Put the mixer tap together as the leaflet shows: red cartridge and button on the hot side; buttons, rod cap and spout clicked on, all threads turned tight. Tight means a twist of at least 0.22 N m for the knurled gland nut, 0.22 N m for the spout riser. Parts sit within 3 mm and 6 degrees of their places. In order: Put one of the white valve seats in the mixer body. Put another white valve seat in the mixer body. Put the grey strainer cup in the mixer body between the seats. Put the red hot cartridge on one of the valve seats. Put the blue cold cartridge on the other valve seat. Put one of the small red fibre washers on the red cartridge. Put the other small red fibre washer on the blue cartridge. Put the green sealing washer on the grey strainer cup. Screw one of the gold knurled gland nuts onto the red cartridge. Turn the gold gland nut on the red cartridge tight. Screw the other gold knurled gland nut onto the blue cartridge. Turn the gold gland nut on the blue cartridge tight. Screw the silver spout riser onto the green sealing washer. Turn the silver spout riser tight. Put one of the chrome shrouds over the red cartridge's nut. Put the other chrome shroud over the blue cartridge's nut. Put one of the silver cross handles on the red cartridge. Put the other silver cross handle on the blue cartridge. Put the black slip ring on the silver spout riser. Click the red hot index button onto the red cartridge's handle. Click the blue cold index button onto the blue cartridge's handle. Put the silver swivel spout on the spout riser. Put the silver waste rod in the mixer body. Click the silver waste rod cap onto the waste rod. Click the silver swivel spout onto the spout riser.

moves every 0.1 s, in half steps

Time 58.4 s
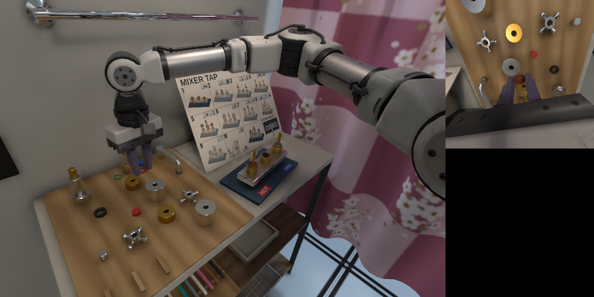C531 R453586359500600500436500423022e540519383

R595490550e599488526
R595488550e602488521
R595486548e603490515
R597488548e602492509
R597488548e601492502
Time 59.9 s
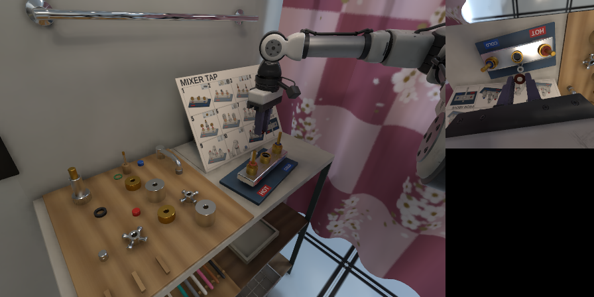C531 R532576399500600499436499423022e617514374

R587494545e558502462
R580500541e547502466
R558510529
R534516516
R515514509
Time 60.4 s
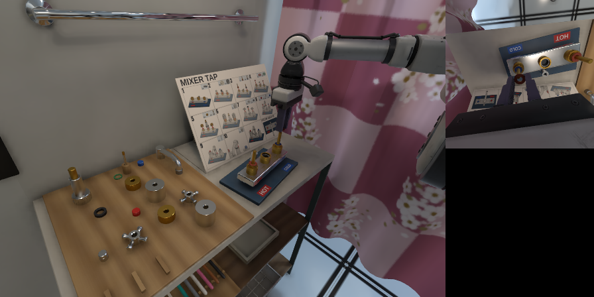C531 R547578407500600499436500423022e628516366

R506508503
R500504500
hold
hold
hold
R500504502
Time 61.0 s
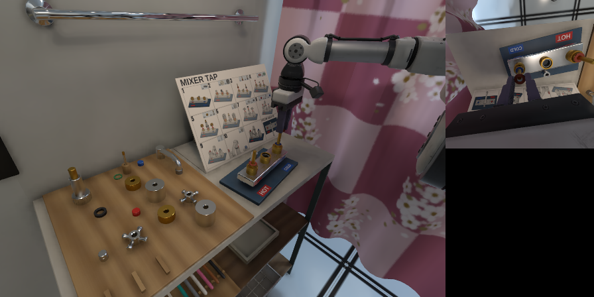C531 R548579407500600499436500423022e628516366

R499510504
R499514504
R500514502
R498520500
R498530500
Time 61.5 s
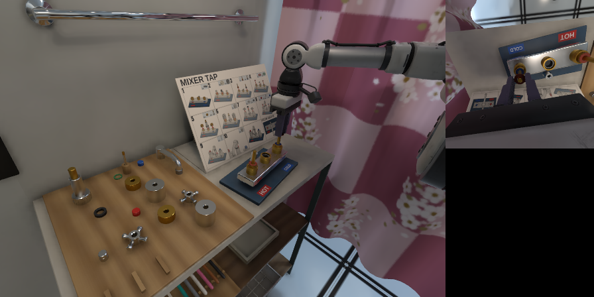C531 R547583408500600499436500423022e628518367

R500536500
R500536498
R500530498e502510500
R500524500e498504502
R500512502
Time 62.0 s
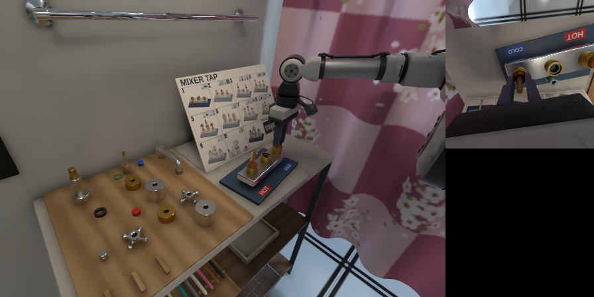C531 R548591408500600499436500423022e628522367

R500504500
hold
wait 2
R500500500500500500540
R500500500500500500540
R500500500500500500540
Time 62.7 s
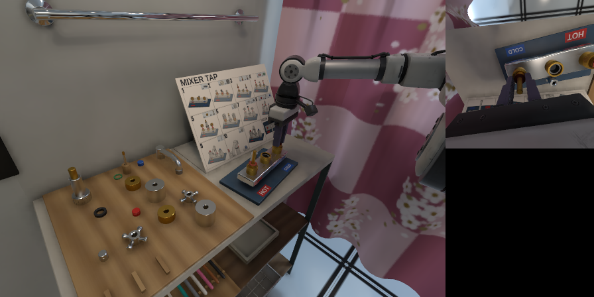C531 R548591408500600499436500423030e628522367

R500500500500500500540
R500500500500500500540
R500500500500500500530
hold
hold
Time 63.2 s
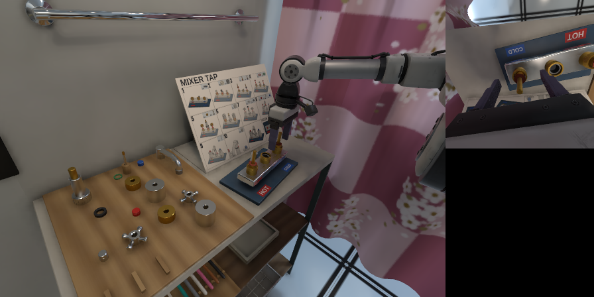C531 R548591408500600499436500423082e628522367

R500496500
R500478500
R498454500
R489436494
R476434487500498500500
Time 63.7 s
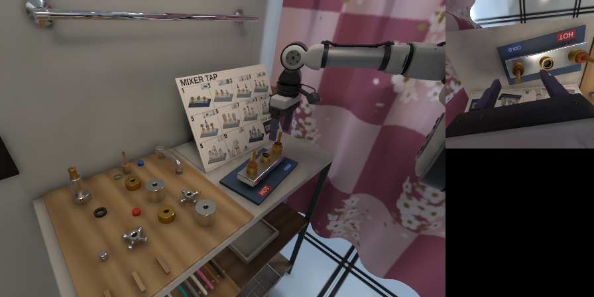C531 R547583407500600500436500423082e628519367

R446454472500492500500e468472521
R417480456500486500500e449480535
R401494451500480500500e435490543
R399500453500478500500e425498545
R398502455500476500500e417500544
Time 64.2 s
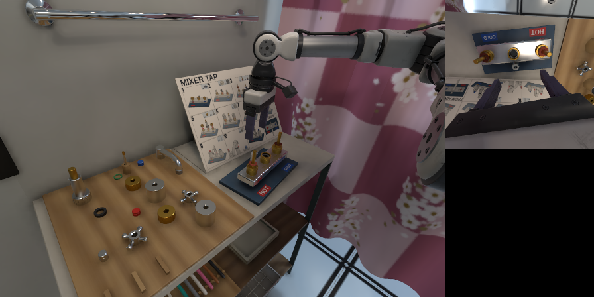C531 R526577397501600500447500415082e614514376

R396502456500474500500e413500541
R396502458500474500500e406504538
R395502460500472502500e400506533
R395502464500472502500e400506526
R394502466500472500500e397502520
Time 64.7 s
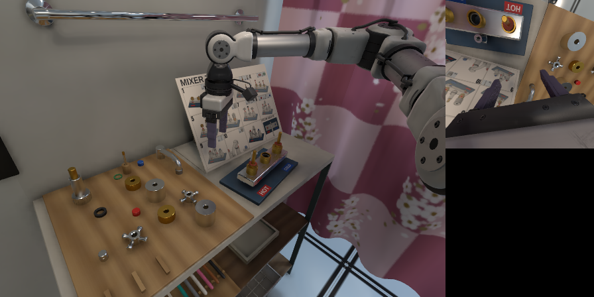C531 R495577385501600500472500404082e588515386

R394502468500470500500e394504513
R391502472500470500500e395506507
R391502474500470502500e392510500
R391502476500472502500e394508493
R390502478500472500500
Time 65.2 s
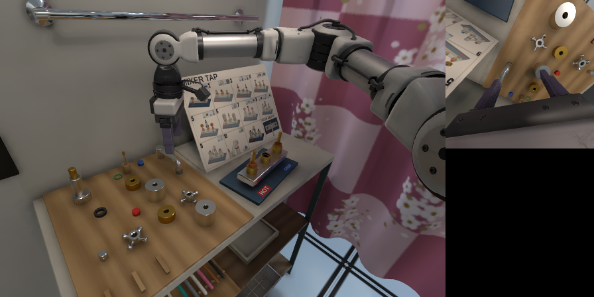C531 R469578378501600499496499400082e559517387

R389502482500472500500
R391508484500474502500
R393516486502476502500e397514465
R396532489502476502500e400520459
R402546492502478502500e409526455
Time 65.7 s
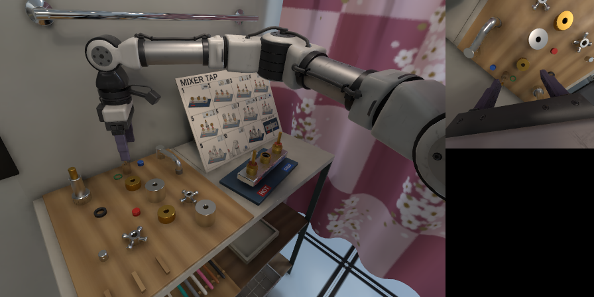C531 R437582373501600499522499403082e530521379

R423566496500482500500
R447574498502488500500
R471568501502494502500
R489552502
R499528504
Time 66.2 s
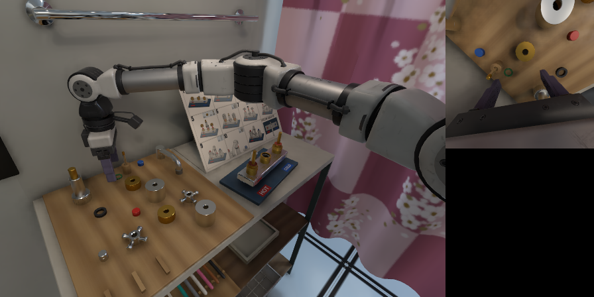C531 R427598373501600500530500405082e517531371

hold
R500500500
hold
R500504500
R498518502
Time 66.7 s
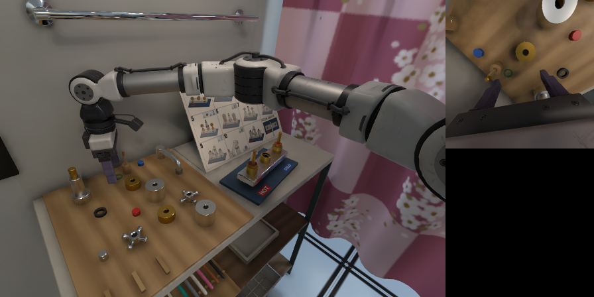C531 R427599373500600500530500405082e517532371

R497534504e495510495
R495544503
R495542503
R498534502
R500522502
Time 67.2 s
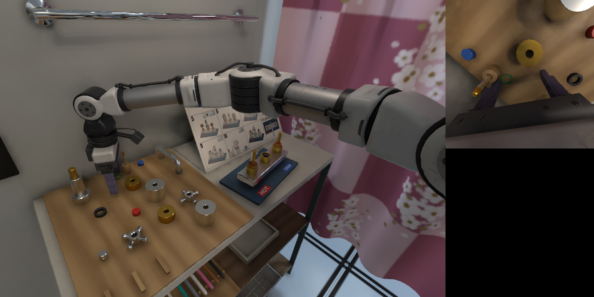C531 R426609374501600500530500405082e515536369

hold
R500504500
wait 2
R500504500498500500460
R500504500498500500460
R500504500498500500460
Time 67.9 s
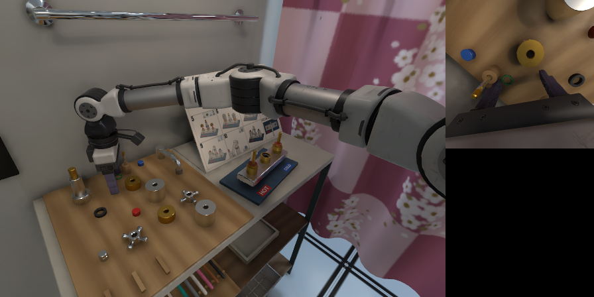C531 R426609374500600500530500404072e516537369

R500504500498500498460
R501504496498500498460
R501504496498500500460
R500504498498500500464
hold
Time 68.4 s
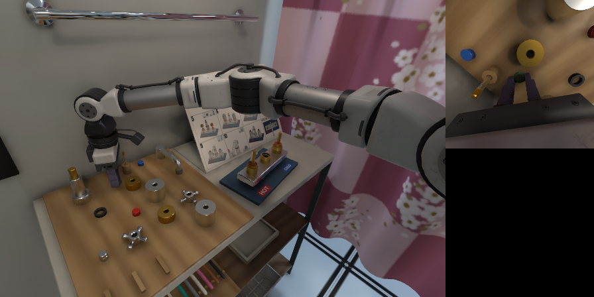C531 R426609374500600500529500404022e515537369

hold
hold
R502492498
R502472498
R512446500500504500500
R531430500500514500500e533454529
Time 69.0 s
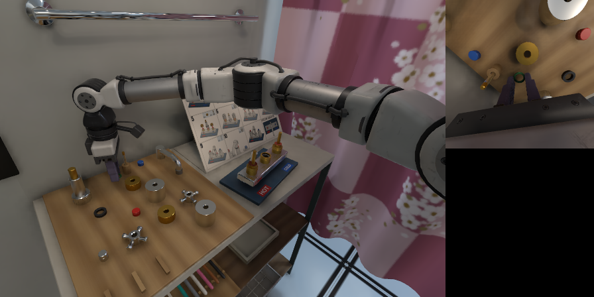C531 R428602374500600500527500404022e517534371

R555430498500522500500e558454541
R578442498500530500500
R592458499500534500500
R598476500500536498500e590478541
R597486502498536498500e592476533
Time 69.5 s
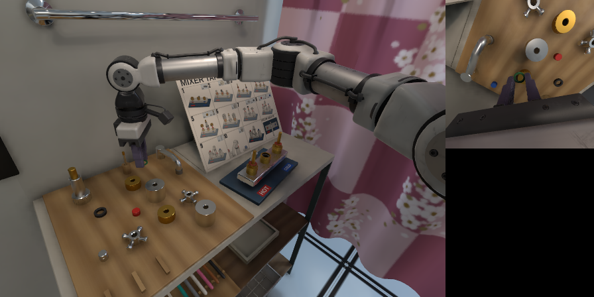C531 R450590373500600500499500400022e538525382

R597490506498536498500
R596494508498538498500
R594490509500538500500
R596494510500536500500e595486513
R595492513500536500500e596482508
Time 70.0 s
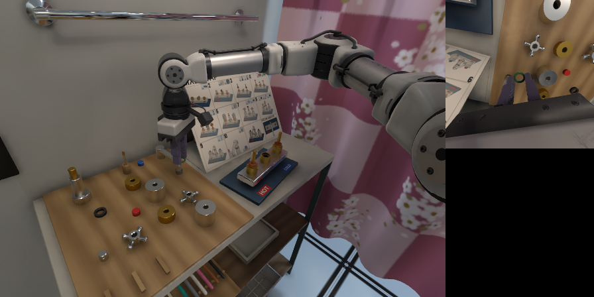C531 R473588375500600500469500405022e563521388

R596492518498536500500e597486502
R600494520498536498500e598490496
R602492523500534498500e604486489
R601492525500532500500e603490482
R599492528500524500500e604492476
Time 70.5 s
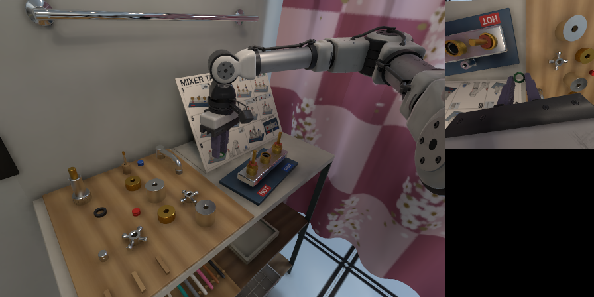C531 R502586381500600500438500421022e590518386

R598492530498512500500e595492471
R600494533
R599494537
R591500537
R581512535e568498462
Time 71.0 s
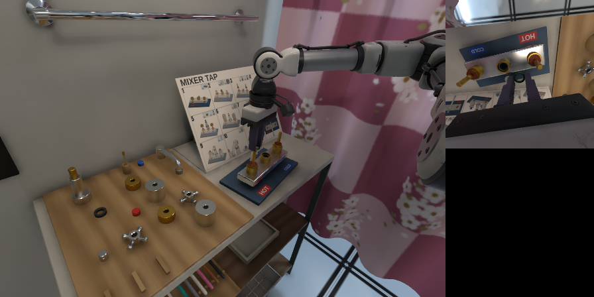C531 R528585391500600499436499423022e615518376

R562522528e550504471
R536528517
R515526507
R504516503
R502506500
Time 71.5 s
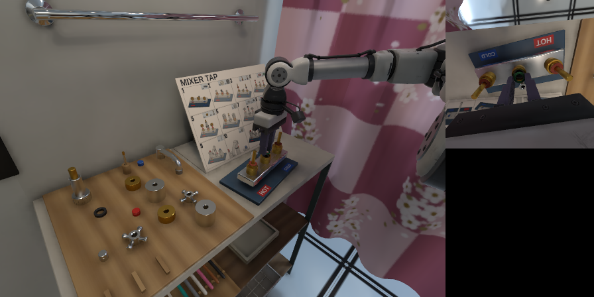C531 R535591394500600499436499423022e622520372

hold
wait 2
R500506500
R500512500
R500512500
hold
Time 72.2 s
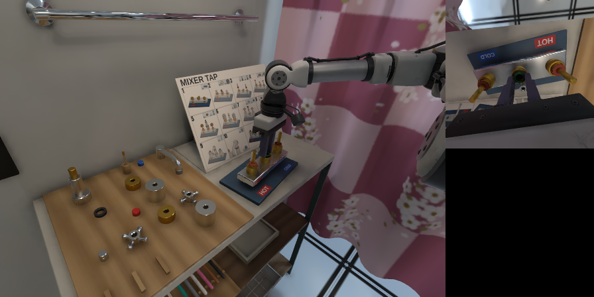C531 R535593394500600499436500423022e622521372

R500502500
hold
hold
hold
R500500500500500500533
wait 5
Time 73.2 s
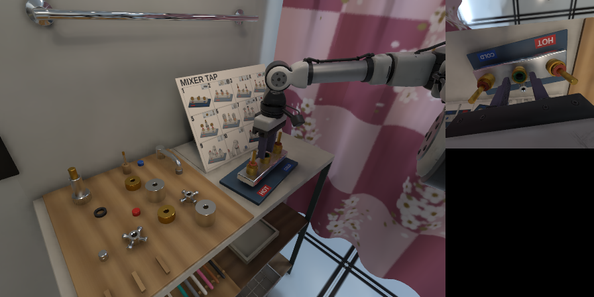C531 R535593394500600499436500423047e622522372

hold
hold
R492492499
R478480500
R455478500500490500500
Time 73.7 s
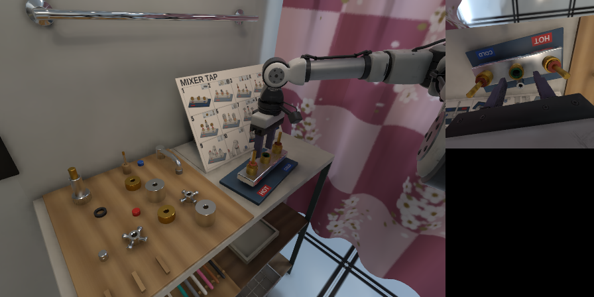C531 R532590394500600499437500423055e620521373

R427486497500472500500e434490537
R406494489500456500500
R399500483500448500500
R399502475500444500500
R400504467500440500500e405508531
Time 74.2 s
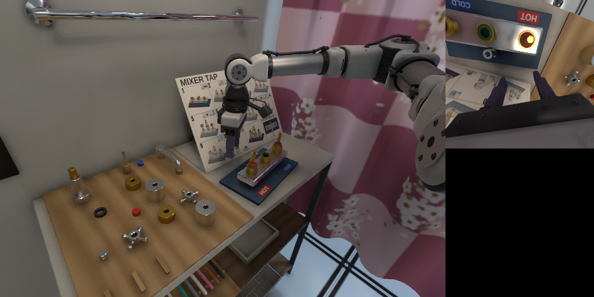C531 R507589389501600499476500403055e599521384

R402504456500436502500e408502524
R408504448500434502500e409504518
R414504439500434502500e414506513
R421504431500434500500
R429504422500434500500
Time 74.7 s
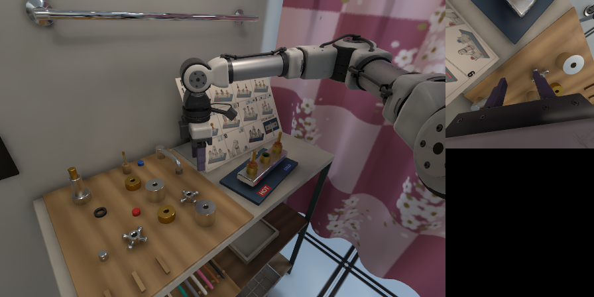C531 R483591373501600500536499407055e574523388

R436504415500436502500
R445506411500440502500e424502494
R452510406500444502500
R461520412500452500500
R472534422500462500500
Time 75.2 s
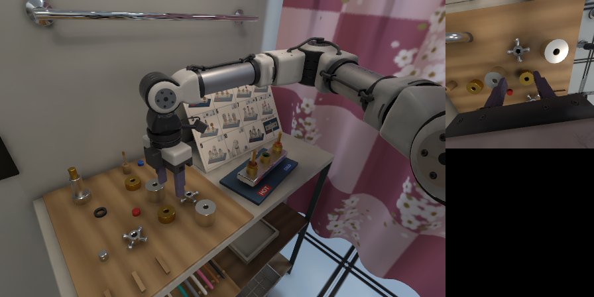C531 R470594350501600501577500436055e554525387

R482544442500474500500
R491544470e476518496
R496532489
R498516498
hold
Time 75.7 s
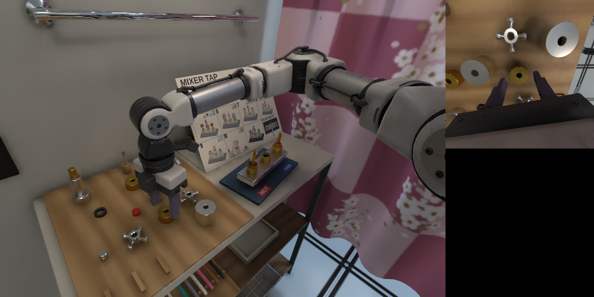C531 R468602344501600501582500443055e547530385

hold
hold
hold
R502514500
R502526502
R502530502
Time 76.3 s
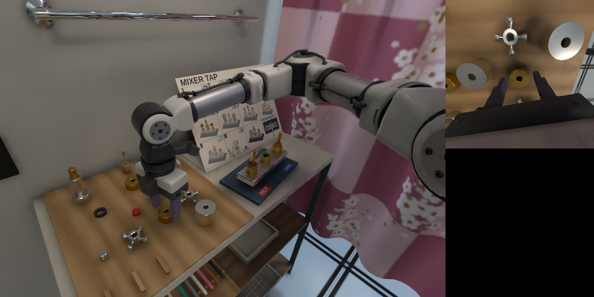C531 R469606344501600501582500442055e547531385

R500526500
R500516498
hold
R500500500
hold
R500500500500500500460
R500500500500500500460
R500500500500500500460
hold
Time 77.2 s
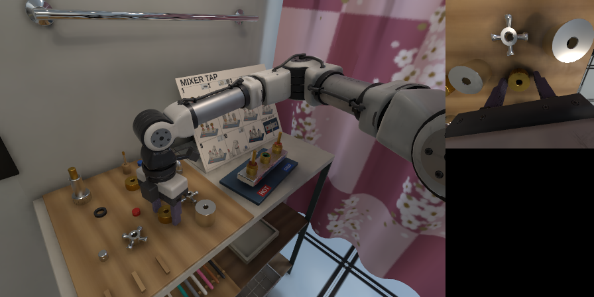C531 R469609344501600501582500442055e547533385

hold
R500500500500500500460
R500500500500500500490
R500500500500500500490
R500496500500498500490
R502480502
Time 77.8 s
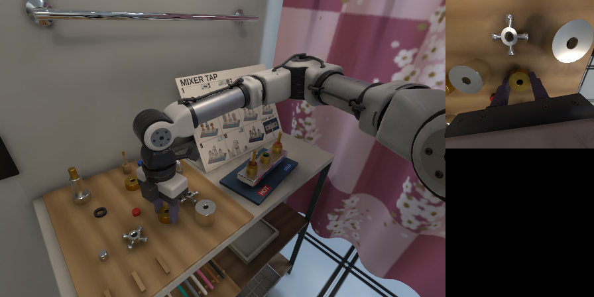C531 R469608344501600501582500443040e547533385

R503458505500494500500
R516438511498476500500
R533426520498456500500
R551430534500440500500e567454512
R565440543500432500500e580454509
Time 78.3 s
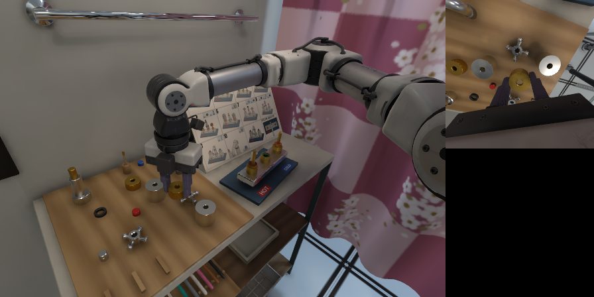C531 R477591350500600501597500476040e557525387

R571454546498428500500e590468506
R573464546498426500500e595486503
R573470546500426500500e596492499
R573474544500426500500e593492493
R575472546500426500500e590494486
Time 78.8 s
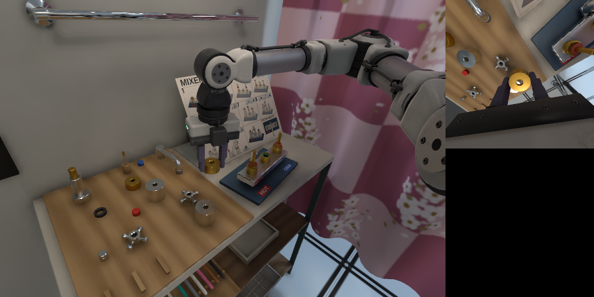C531 R497583362499600501591500542040e582520387

R576472549498426500500e593494481
R578472549498426500500
R580472549500428500500
R576476549500438500500
R569484543500454498500e575502469
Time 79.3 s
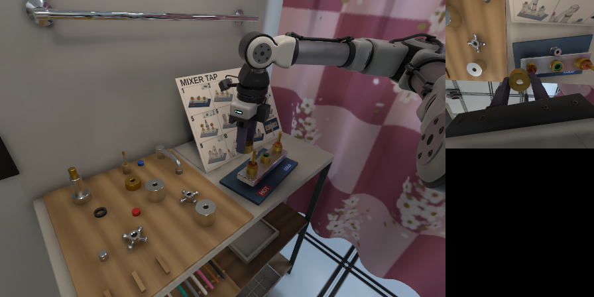C531 R516576374499600500553500585040e607521380

R551498532500474498500e549502476
R531508520e531506485
R512512510e513506494
R504508503e502500498
hold
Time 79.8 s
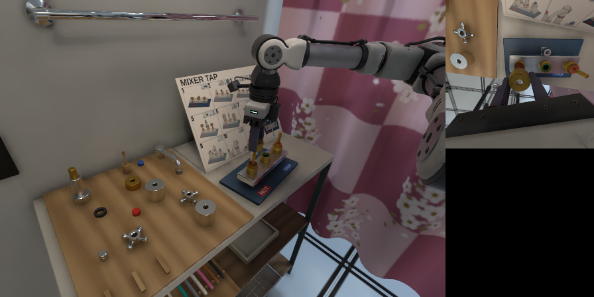C531 R523577378500600500543500590040e614522377

hold
hold
R500510500
R500522500
R500528498
R500526498
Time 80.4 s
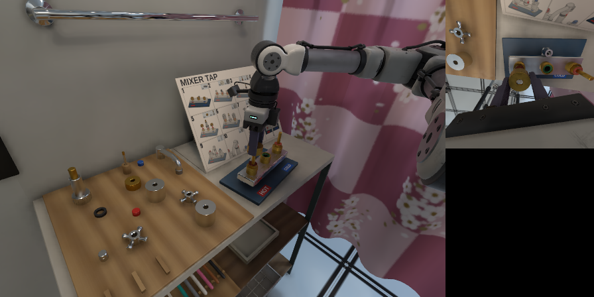C531 R523580379500600500543500590040e614524377

R500520498
R500516500
R500520500
R500526500
R500532500
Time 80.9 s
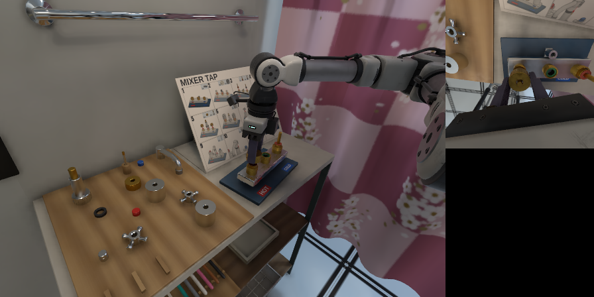C531 R523587378500600500543500590040e614527377

R500532500
R498526500e502506500
R498518498500506500500
R500510500500542500500
R500502500500582500500
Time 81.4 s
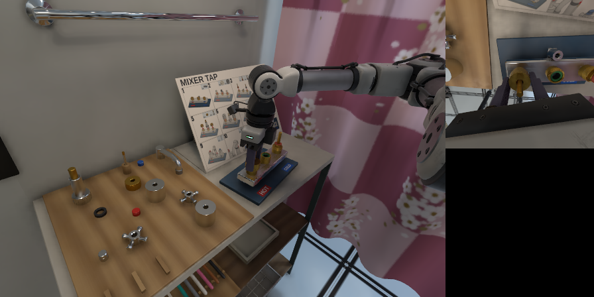C531 R523593378500600501548499588040e614530377

R500502500500604500500e498508500
R500502500500606500500
R500502500502606500500e500502500
R500502500502606500500
R500502500500606498500
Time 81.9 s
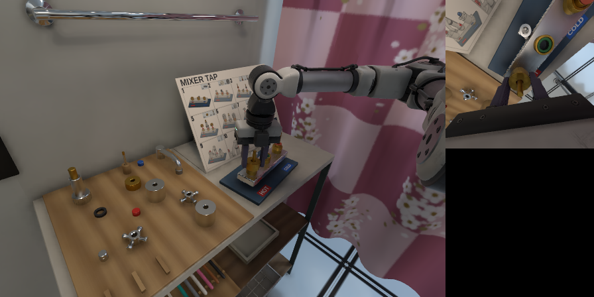C531 R523593378500600501599500513040e614532377

R502502500500606498500e500510500
R502502500500606498500
R502502500500606498500e500506500
R502502500500606498500
R502502498500606498500e496502501
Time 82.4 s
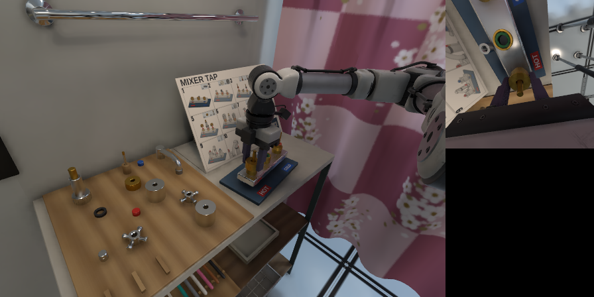C531 R523593378500600500567500426040e614534377

R502502498500608498500
R502502498500606498500
R502502498500606498500e498508500
R502502498500606498500
R502502498500606498500e498510500
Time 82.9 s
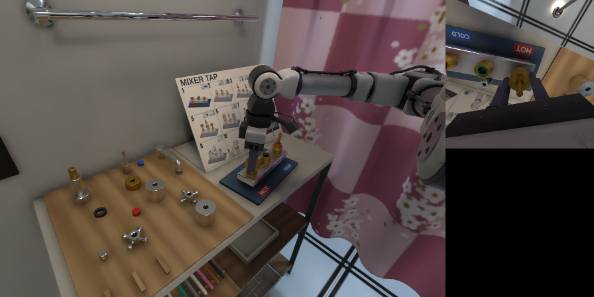C531 R523593379499600500466500406040e614536377

R502502498498606498500
R503502496498606498500e498508500
R503502496500606498500
R503502496500606498500
R503502496498606498500e496512499
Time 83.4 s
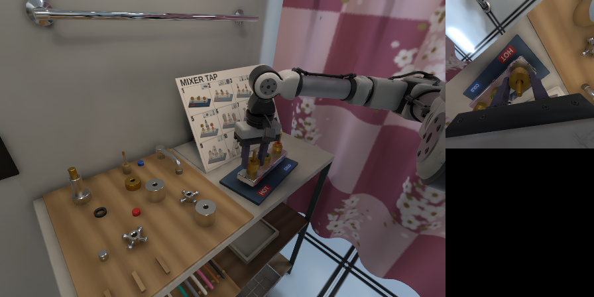C531 R523593379499600500403499475040e614540376

R501502496498606498500
R501502496498606498500e500506500
R501502496498606498500
R501502496498606498500
R501502496498606498500
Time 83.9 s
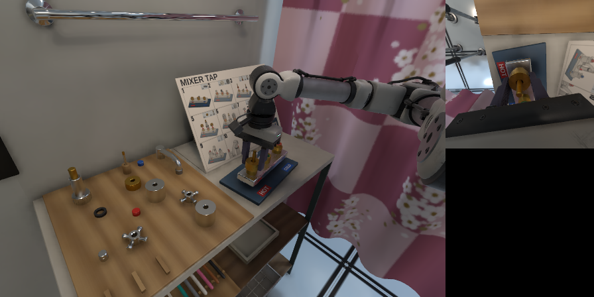C531 R523593379499600500426499567040e615543376

R500502498498598498500e498512500
R500502498498562498500
R500502498498524498500
hold
hold
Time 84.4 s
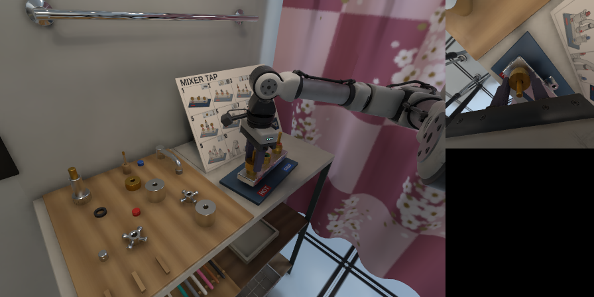C531 R523594379499600501465499594040e614545375

R498502498498498500510
hold
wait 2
R500502498
R502500500500500500500
R502500500500492500500
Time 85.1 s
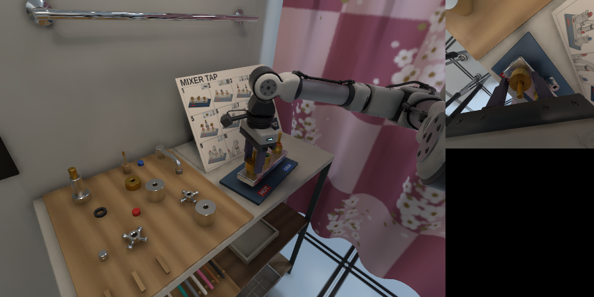C531 R523594378499600500464500593050e614545375

R500500500500454500500
R500500500500412500500e497482504
R500500500500392500500
R500500500498388500500
R500500500498388500500e502486502
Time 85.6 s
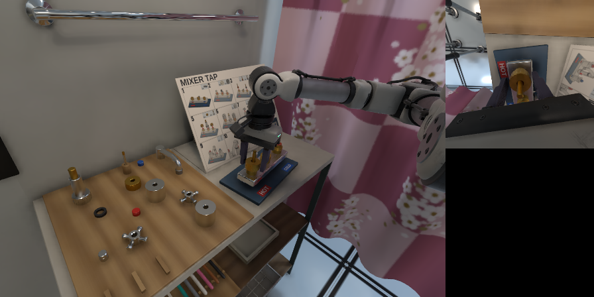C531 R523594378500600500416500554050e614542376

R500500500500388502500
R500500500500388502500
R500500500498388500500e497486504
R500500500500388500500
R500500500500388500500e502484502
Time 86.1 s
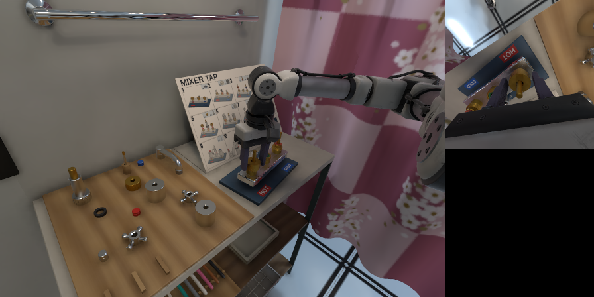C531 R523594378500600500416500446050e614539376

R500500500500388500500
R500500500498388500500
R500500500498388500500e500488502
R500500500500386500500
R500500500500386502500e502484500
